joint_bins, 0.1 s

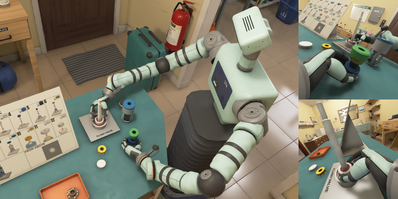R joints 47 18 -26 65 83 -43 41, 628 -4 52, -4 87 -50, 100 4 0, 26, tips 12 13 105, 13 64 106, 5 38 52. L joints 71 60 -105 95 54 28 81, 479 104 17, -20 -88 -42, -98 22 0, 38, tips 13 -13 104, 18 -63 105, 3 -64 105. Torso joints 281. Base. Camera 667 738 1105, -21 -61 -76, -98 16 15

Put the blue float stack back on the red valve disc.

128 128 128 128 128 128 128 91 128 126 128 128 128 128 128 128 128 128 128 128 128 128 128 128 72 128 128 128 128 128 128 128 128 128 128 128 128 128
